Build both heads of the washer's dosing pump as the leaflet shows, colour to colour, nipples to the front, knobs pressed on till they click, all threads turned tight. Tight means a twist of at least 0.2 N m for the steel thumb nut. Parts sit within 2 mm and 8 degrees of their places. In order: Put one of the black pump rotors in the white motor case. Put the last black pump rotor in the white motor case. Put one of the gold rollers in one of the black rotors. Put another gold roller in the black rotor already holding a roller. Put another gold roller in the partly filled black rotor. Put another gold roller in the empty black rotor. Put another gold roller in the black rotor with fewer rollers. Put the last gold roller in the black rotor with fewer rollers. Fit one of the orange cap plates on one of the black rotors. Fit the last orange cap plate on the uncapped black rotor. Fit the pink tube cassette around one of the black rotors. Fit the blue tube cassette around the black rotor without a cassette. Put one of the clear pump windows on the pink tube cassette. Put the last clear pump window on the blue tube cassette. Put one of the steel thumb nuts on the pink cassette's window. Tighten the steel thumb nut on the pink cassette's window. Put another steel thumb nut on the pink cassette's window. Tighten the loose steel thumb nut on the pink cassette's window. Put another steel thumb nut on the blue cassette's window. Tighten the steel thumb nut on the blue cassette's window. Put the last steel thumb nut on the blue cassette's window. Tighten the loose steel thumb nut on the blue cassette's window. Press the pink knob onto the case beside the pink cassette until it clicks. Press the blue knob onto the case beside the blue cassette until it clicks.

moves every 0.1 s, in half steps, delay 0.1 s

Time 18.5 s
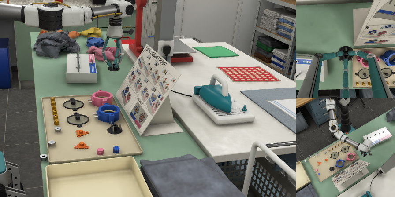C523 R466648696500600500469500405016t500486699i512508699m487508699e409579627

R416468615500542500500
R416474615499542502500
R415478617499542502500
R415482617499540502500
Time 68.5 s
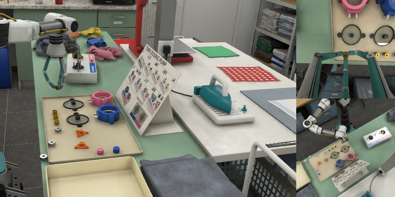C523 R410661650500600500480500402015t500486699i513507700m488507700e382582569

R497454640
R497460640500504500500
R497462640500504500500e574500620
R499466641e565496622
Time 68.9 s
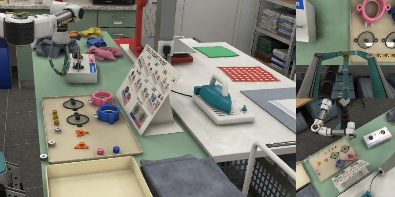C523 R410654674500600500478500403015t500486699i513507700m488507700e397584590

R499466641501504498500
R498470642501504498500
R498472642501506498500
R498474642i494496497
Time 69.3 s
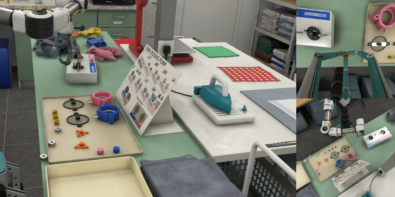C523 R410649698500600500475500403015t500486699i513507700m488507700e406583613

R498476642501504498500
R498478642501504498500
R498480642501504498500
R499482643501504498500
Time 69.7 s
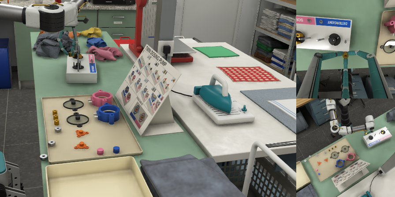C523 R411645722500600500473500404015t500486699i513506699m488507700e409581637

R499486643501504498500
R499490643501504498500i494497498
R498492642503504499500
R498496642503504499500
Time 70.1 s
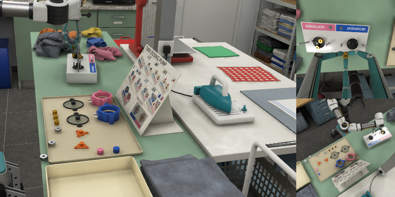C523 R411643746500600499471499404015t500486699i513507699m488507700e406579661

R498502642503504499500
R498512638501504498500
R498524631501504498500
R499544601502504497500
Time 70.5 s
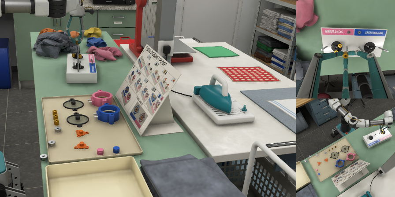C523 R411644770499600499468499405015t500486699i513507699m488507700e396578686

R499562569502504497500
R499568534
R499558513
R499536502
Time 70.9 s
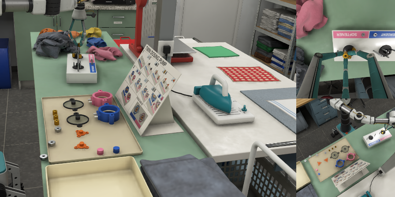C523 R411654782499600499466499406015t500486699i513507699m488507700e389582695

hold
hold
hold
R496500500
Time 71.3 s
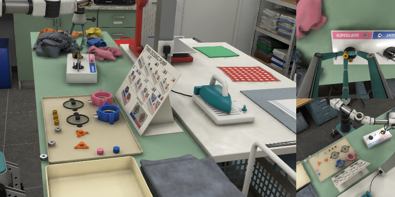C523 R412658782500600500466500406015t500486699i513507699m488507700e390584695

R494502499
R494506499
R496508500
R496510500
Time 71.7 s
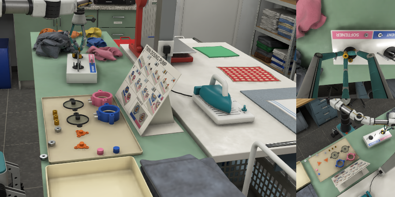C523 R411659782500600500466500406015t500486699i513507699m488507700e390584694

R496510500
hold
hold
hold
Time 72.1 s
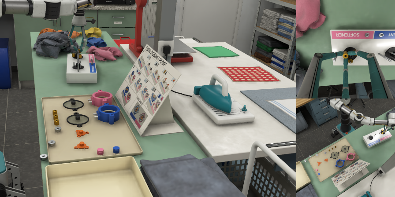C523 R411660781500600500466500406015t500486699i513507699m488507700e390585694

R497498501
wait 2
R496506500
R496514500
R497522498
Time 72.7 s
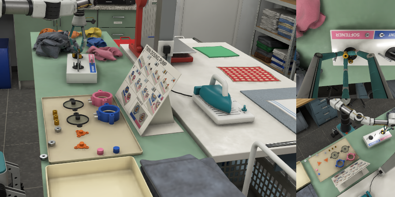C523 R411661781500600500466500406015t500486699i513507699m488507700e390586694

R498522499
R497518501
R497514501
hold
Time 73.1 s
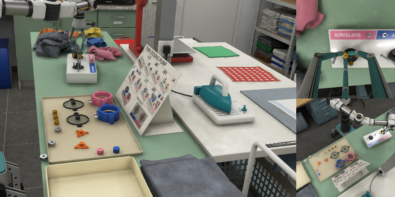C523 R411665781500600500466500406015t500486699i513507699m488507700e389587694

hold
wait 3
R498500499
hold
hold
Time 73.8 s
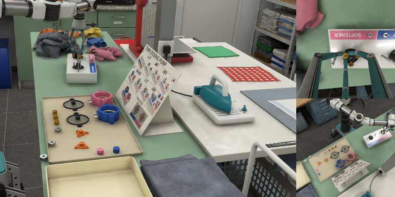C523 R411666781500600500466500406015t500486699i513507699m488507700e389588694

Rt500502499i497499499m503498499
Rt500501500i500500501m501500500
Rt500499500i501500500m499501500
Rt500498500i502501500m499501500
Rt500498500m498501500
R496498500t500497500i503501500m497501500
Rt500495500i504503500m494503500
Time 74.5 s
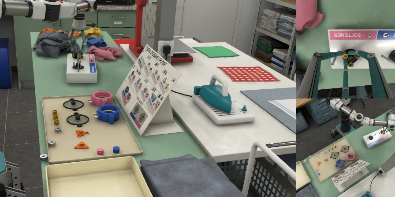C523 R411666781500600500466500406020t500483699i515508699m486508700e389588694

Ri504503500
hold
hold
R497488501t500499500
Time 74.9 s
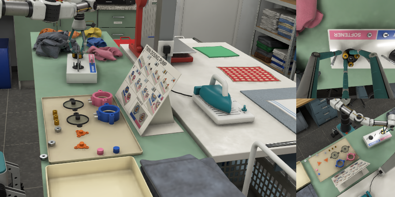C523 R411666781500600500466500406031t500478699i519511699m481511700e389588694

R497472501
R497446501
R497420501
R497410489
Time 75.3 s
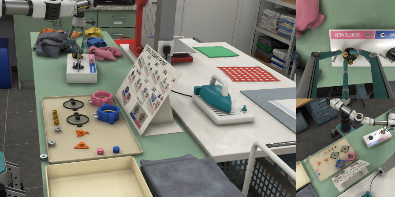C523 R411659781500600500466500406032t500478699i519511699m481511700e390584694

R496418463500498500500
R498438432
R499458400499496502500
R500474377499496502500
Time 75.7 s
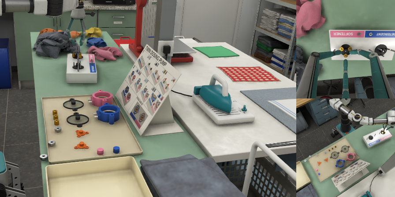C523 R411647772501600501467501405032t500478699i519511699m481511700e397579683

R498486365
R498492362499496502500
R498496362
R497500364497496501500
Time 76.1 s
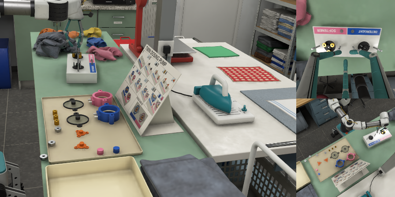C523 R412646749500600501470501405032t500478699i519511699m481511700e407580659

R497502364497496501500
R497506364497496501500
R498508365499496502500
R498510365499496502500
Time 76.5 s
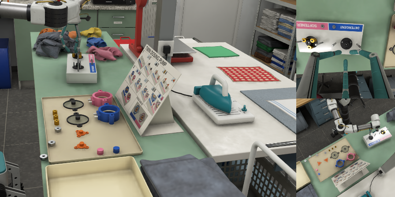C523 R412647725501600501472501404032t500478699i519511699m481511700e409582636

R498510365499496502500
R498512365497496501500
R498514365497496501500
R498516365
